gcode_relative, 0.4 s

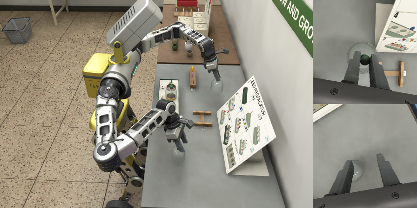R 386 -281 173, 37 -5 -93, -14 -99 0, 42. L 518 197 205, 41 -2 -91, -4 -100 0, 17. Base. Camera 431 -1039 1065, -15 74 -66, 98 19 -2

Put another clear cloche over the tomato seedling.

T2 G91 G1 X-46.9 Y-23.9 Z28.4 A0.0 B0.0 C0.0 S12.9
